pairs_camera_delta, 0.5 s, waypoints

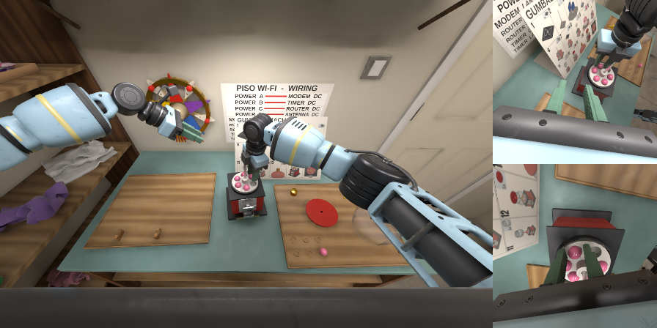R 24 41 636, -6 73 68, 41 64 -65, 29. L -165 -95 561, 67 34 66, 34 66 -67, 30. Base. Head 0 44. Camera 627, 0 -72 -70

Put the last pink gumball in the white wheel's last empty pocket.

R: position x=+30 y=-2 z=-43 rotation rx=+2.4 ry=-5.7 rz=-6.2 grip=+3 | L: position x=+0 y=+0 z=+0 | base forward=+0 left=+0 turn_left=+0.0
